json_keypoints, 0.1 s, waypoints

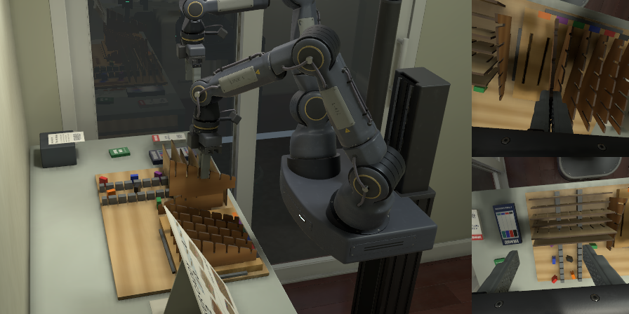R 391 -334 337, 0 1 -100, 0 100 1, 81. L 431 -37 194, 6 11 -99, -15 98 10, 3. Base. Camera 780 1313 987, -27 -84 -47, -96 29 4
{"right": {"points": [390.7, -335.1, 456.6, 390.7, -385.1, 336.3, 390.6, -283.8, 336.9]}, "left": {"points": [423.3, -50.2, 312.7, 428.8, -25.6, 194.8, 432.2, -48.2, 192.5]}, "base": [0.0, 0.0, 0.000]}

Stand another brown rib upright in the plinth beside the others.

{"right": {"points": [390.6, -335.7, 456.4, 391.1, -385.0, 335.9, 391.1, -283.7, 337.0]}, "left": {"points": [421.4, -42.6, 299.6, 430.3, -28.2, 180.4, 431.3, -48.1, 179.7]}, "base": [0.3, 0.9, 0.000]}
